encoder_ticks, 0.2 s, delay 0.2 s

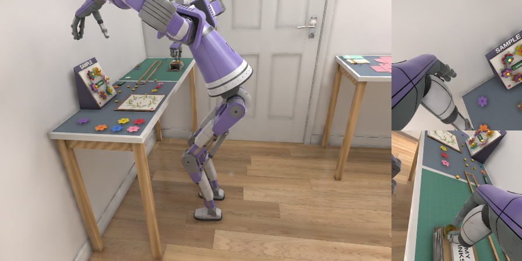R joints 94 112 -94 99 137 -60 -96, 268 -487 881, 0 0 -100, 48 88 0, 4, tips 16 33 125, 15 61 126, 6 44 74, -10 40 66. L joints 45 107 17 123 101 -78 37, 398 325 1180, 0 0 -100, -100 0 0, 96, tips 15 12 123, 21 -106 124, 4 -106 125, -13 -107 122. Torso joints 408. Base. Camera -210 1368 1346, 17 -86 -48, -98 -17 -5
3118,3320,982,3175,3610,1364,952,4,16,33,125,15,61,126,6,44,74,-10,40,66,2557,3261,2242,3448,3198,1157,2472,96,15,12,123,21,-106,124,4,-106,125,-13,-107,122,408,0,0,2048

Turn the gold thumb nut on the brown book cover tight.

3110,3160,1064,3064,3468,1021,607,3,15,34,125,15,60,126,6,44,74,-10,40,66,2557,3261,2242,3448,3198,1157,2472,96,15,12,123,21,-106,124,4,-106,125,-13,-107,122,408,0,0,2048
